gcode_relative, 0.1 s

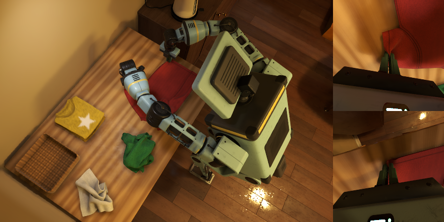R 609 -162 14, -7 0 -100, -100 0 7, 5. L 681 136 14, -6 4 -100, -85 52 7, 4. Base. Camera 233 669 1412, 13 -36 -92, -82 -56 10

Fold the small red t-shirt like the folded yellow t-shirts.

T1 G91 G1 X-0.8 Y0.2 Z3.0 A0.0 B-0.8 C0.0 S6.3
T2 G91 G1 X-1.4 Y0.0 Z5.0 A0.1 B-0.6 C1.0 S5.6
